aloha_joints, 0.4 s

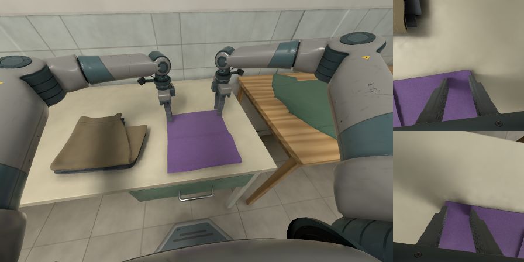R joints 104 33 -110 88 102 -78 -40, 671 -205 849, 0 0 -100, -100 -4 0, 45. L joints 98 19 -100 85 97 -83 -22, 658 55 848, 0 0 -100, 100 4 0, 42. Torso joints 580. Base. Head -8 48. Camera 134 -12 1303, 66 -9 -75, -14 -99 0
[1.705, 0.327, -1.744, 1.489, 1.701, -1.449, -0.388, 0.33, 1.813, 0.572, -1.925, 1.543, 1.782, -1.360, -0.693, 0.35, 0.580, 0.000, 0.000, 0.000, -0.140, 0.838]

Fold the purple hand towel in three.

[1.693, 0.332, -1.749, 1.501, 1.689, -1.439, -0.368, 0.33, 1.797, 0.576, -1.926, 1.549, 1.765, -1.337, -0.699, 0.35, 0.580, 0.000, 0.000, 0.000, -0.140, 0.838]
